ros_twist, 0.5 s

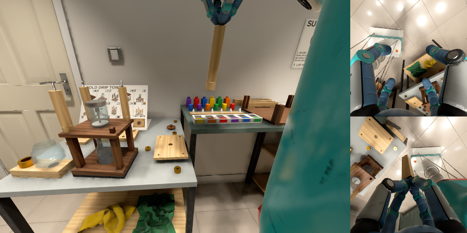R 249 -344 439, 1 0 -100, -67 74 0, 0, tips 0 -4 121, 6 0 122, 0 9 123, -6 0 122. L 307 320 378, 1 0 -100, 63 77 0, 77, tips 0 45 123, 45 0 123, 0 -46 123, -46 0 123. Base. Head -50 20. Camera 136 -71 334, 61 -72 -34, -77 -64 0

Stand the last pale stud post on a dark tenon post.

right_twist: {linear: {x: 0.045, y: 0.029, z: 0.030}, angular: {x: 0.00, y: 0.00, z: 0.01}}
right_gripper: {position: 0.000}
right_thumb: {thumb_x: 0.000, thumb_y: 0.000, thumb_z: 0.000}
right_index: {index_x: 0.000, index_y: 0.000, index_z: 0.000}
right_middle: {middle_x: 0.000, middle_y: 0.000, middle_z: 0.000}
right_ring: {ring_x: 0.000, ring_y: 0.000, ring_z: 0.000}
left_twist: {linear: {x: 0.000, y: 0.000, z: 0.000}, angular: {x: 0.00, y: 0.00, z: 0.00}}
left_gripper: {position: 0.078}
left_thumb: {thumb_x: 0.000, thumb_y: 0.000, thumb_z: 0.000}
left_index: {index_x: 0.000, index_y: 0.000, index_z: 0.000}
left_middle: {middle_x: 0.000, middle_y: 0.000, middle_z: 0.000}
left_ring: {ring_x: 0.000, ring_y: 0.000, ring_z: 0.000}
cmd_vel: {linear: {x: 0.000, y: 0.000}, angular: {z: 0.000}}
head: {pan: 0.00, tilt: 0.00}
